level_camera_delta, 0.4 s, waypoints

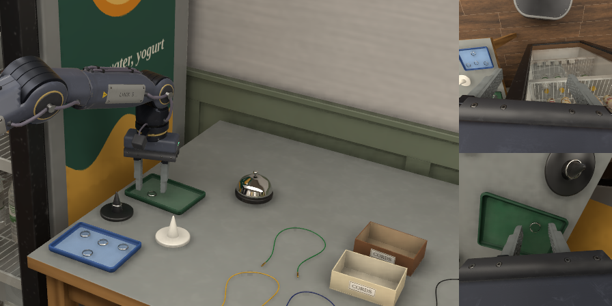R -125 816 1450, 0 100 0, -99 0 12, 43. L -490 532 1338, 0 100 0, -80 0 60, 110. Camera 846, 2 45 89, 100 -5 0

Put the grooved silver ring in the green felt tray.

R500435500500500500562 L500500500500500500500
